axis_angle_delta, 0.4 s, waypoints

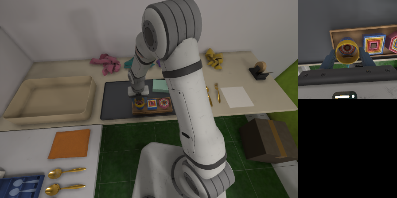R 416 297 880, 0 0 -100, 26 -97 0, 60. Camera -7 163 1559, 55 10 -83, 18 -98 0

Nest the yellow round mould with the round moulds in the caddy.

position: 0.1 0.0 -0.6; gripper: 4.9
